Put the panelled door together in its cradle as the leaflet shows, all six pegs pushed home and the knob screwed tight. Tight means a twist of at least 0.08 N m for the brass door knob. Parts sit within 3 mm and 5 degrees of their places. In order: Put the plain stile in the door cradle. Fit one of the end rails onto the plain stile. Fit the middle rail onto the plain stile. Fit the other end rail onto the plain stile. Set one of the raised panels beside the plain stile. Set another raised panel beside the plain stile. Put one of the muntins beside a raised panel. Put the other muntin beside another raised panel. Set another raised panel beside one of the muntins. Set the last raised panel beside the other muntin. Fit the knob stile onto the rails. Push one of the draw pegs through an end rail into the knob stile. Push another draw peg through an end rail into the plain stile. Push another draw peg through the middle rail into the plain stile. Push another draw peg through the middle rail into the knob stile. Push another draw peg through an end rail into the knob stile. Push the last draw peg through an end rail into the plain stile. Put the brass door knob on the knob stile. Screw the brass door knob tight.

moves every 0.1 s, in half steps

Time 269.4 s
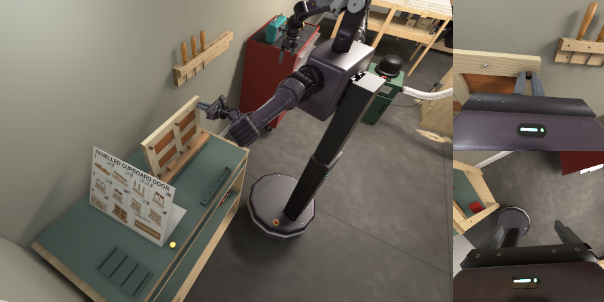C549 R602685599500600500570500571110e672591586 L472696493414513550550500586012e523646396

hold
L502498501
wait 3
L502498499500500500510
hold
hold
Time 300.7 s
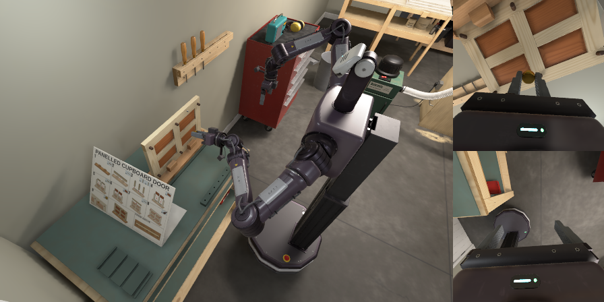C549 R566710529500600500550500587110e638615535 L470702449416523549446456428027e527687334

L495472548537494500500
L495472548535494499500
L497472551535496499500e485532564
L497474549537496500500e488528563
L497476545535498499500
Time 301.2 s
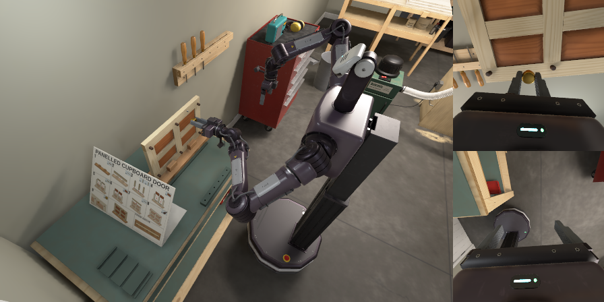C549 R567710529500600500550500587110e638615535 L468695464414507550450485415027e523697351

L498480539530498497500
L500484525521500499500
L501490511510500501500
L501496502
hold
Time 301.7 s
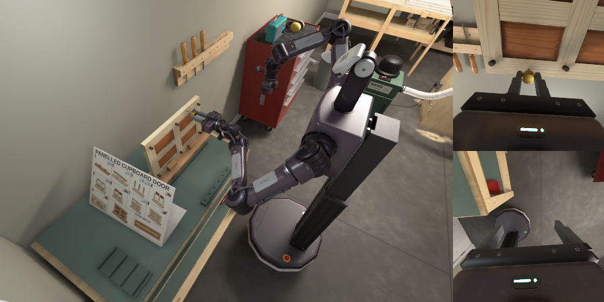C549 R567710529500600500550500587110e638615535 L468692470413500550450499413027e523701359

hold
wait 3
L501498496
L500498494
hold
hold
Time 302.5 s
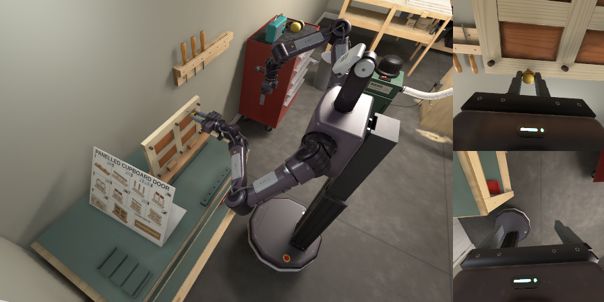C549 R567710529500600500550500587110e638615535 L467692470413500550450499413027e523701358

hold
L498498501502500501500
L493498504
L488496507
L486496507502498501500
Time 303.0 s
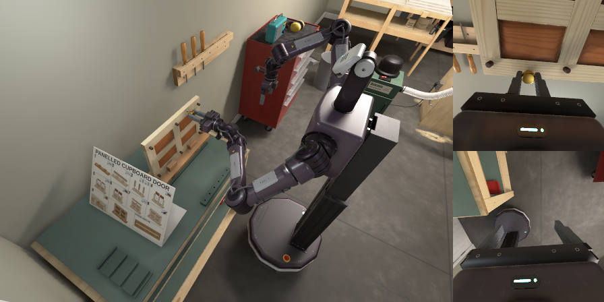C549 R567710529500600500550500587110e638615535 L465692471413499550450500413027e523701359

L488496507
L488498505
L491496504
L491498502
L496498501
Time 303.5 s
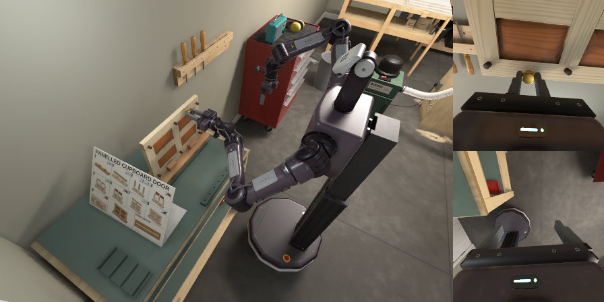C549 R567710529500600500550500587110e638615535 L462692473413499549451500413027e522701361

L498498499
hold
hold
hold
L502498499461500523500e484476500
L502498499420500545500
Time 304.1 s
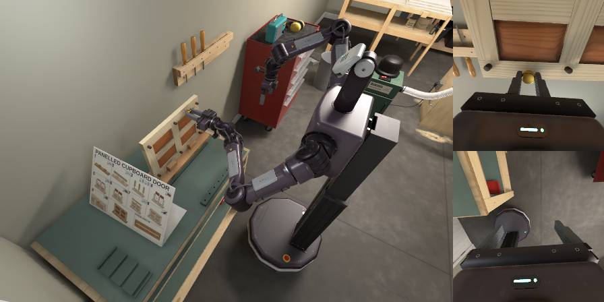C549 R567710529500600500550500587110e638615535 L462692473413499549451486414027e521699361

L501498498408498552500
L501500498407498554500e475456502
L501498498405500554500
L501496498406498552500
L502498499408498552500e481456508
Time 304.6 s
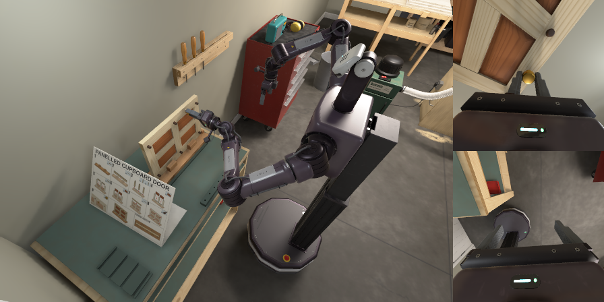C549 R567710529500600500550500587110e638615535 L461692473413499549482408466027e514687361

L502498499407500554500
L501498498407500554500
L501500498407498554500e485454510
L501498498407498554500
L502498499408498552500e486446515
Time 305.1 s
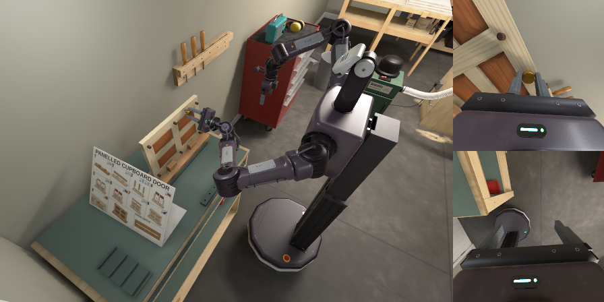C549 R567710529500600500550500587110e638615535 L461692473413499549530420551027e510674363

L502498499406498552500
L502498499405498554500
L502498499407500554500
L502498499408500552500
L502498499408498552500
